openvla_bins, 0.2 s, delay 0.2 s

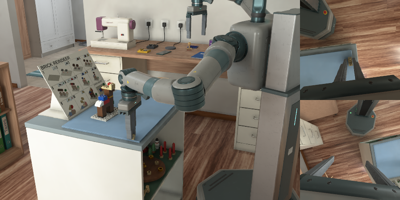R 275 -387 1964, 2 93 36, -72 26 -64, 128. L -81 150 1435, 2 93 36, -39 34 -86, 21. Camera 685, -2 -93 -36

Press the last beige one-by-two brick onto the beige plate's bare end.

128 128 128 128 128 128 255 127 119 128 128 120 125 1
